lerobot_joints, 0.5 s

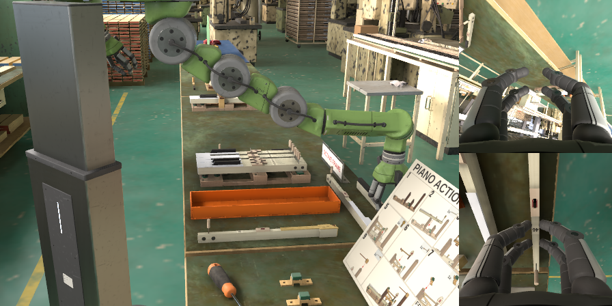R joints 50 57 -8 37 147 105 142, 466 -652 29, 0 0 -100, 71 -71 0, 10, tips 18 -13 147, 18 13 148, -18 13 147, -18 -13 147. L joints 52 -3 80 55 149 160 -7, 467 461 311, 52 -24 -82, 4 96 -26, 21, tips 18 18 146, 18 -19 147, -18 -19 146, -18 19 146. Torso joints 722. Base. Camera -759 -1058 634, 73 59 -34, 63 -78 0
{"right_j1.pos": 49.7, "right_j2.pos": 57.5, "right_j3.pos": -8.2, "right_j4.pos": 37.5, "right_j5.pos": 146.8, "right_j6.pos": 104.9, "right_j7.pos": 142.4, "right_grip.pos": 8, "right_thumb_x.pos": 18.5, "right_thumb_y.pos": -12.5, "right_thumb_z.pos": 147.4, "right_index_x.pos": 18.4, "right_index_y.pos": 13.0, "right_index_z.pos": 147.5, "right_middle_x.pos": -18.4, "right_middle_y.pos": 12.9, "right_middle_z.pos": 147.4, "right_ring_x.pos": -18.4, "right_ring_y.pos": -12.7, "right_ring_z.pos": 147.3, "left_j1.pos": 52.1, "left_j2.pos": -3.3, "left_j3.pos": 80.4, "left_j4.pos": 55.4, "left_j5.pos": 148.8, "left_j6.pos": 159.7, "left_j7.pos": -7.0, "left_grip.pos": 17, "left_thumb_x.pos": 18.5, "left_thumb_y.pos": 18.4, "left_thumb_z.pos": 146.3, "left_index_x.pos": 18.4, "left_index_y.pos": -18.9, "left_index_z.pos": 146.5, "left_middle_x.pos": -18.4, "left_middle_y.pos": -18.5, "left_middle_z.pos": 146.3, "left_ring_x.pos": -18.4, "left_ring_y.pos": 18.9, "left_ring_z.pos": 146.5, "t1.pos": 721.6, "forward.pos": 0.0, "left.pos": 0.0, "turn_left.pos": 0.0}

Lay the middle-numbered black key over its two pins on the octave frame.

{"right_j1.pos": 49.8, "right_j2.pos": 55.9, "right_j3.pos": -6.9, "right_j4.pos": 40.0, "right_j5.pos": 145.2, "right_j6.pos": 108.2, "right_j7.pos": 140.7, "right_grip.pos": 0, "right_thumb_x.pos": 18.5, "right_thumb_y.pos": 16.2, "right_thumb_z.pos": 129.5, "right_index_x.pos": 18.4, "right_index_y.pos": -26.6, "right_index_z.pos": 120.4, "right_middle_x.pos": -18.4, "right_middle_y.pos": -25.7, "right_middle_z.pos": 120.4, "right_ring_x.pos": -18.4, "right_ring_y.pos": 25.7, "right_ring_z.pos": 121.7, "left_j1.pos": 52.1, "left_j2.pos": -3.3, "left_j3.pos": 80.4, "left_j4.pos": 55.4, "left_j5.pos": 148.8, "left_j6.pos": 159.8, "left_j7.pos": -7.1, "left_grip.pos": 17, "left_thumb_x.pos": 18.5, "left_thumb_y.pos": 18.6, "left_thumb_z.pos": 146.3, "left_index_x.pos": 18.4, "left_index_y.pos": -18.6, "left_index_z.pos": 146.4, "left_middle_x.pos": -18.4, "left_middle_y.pos": -19.0, "left_middle_z.pos": 145.8, "left_ring_x.pos": -18.4, "left_ring_y.pos": 19.3, "left_ring_z.pos": 145.7, "t1.pos": 721.6, "forward.pos": 0.0, "left.pos": 0.0, "turn_left.pos": 0.0}
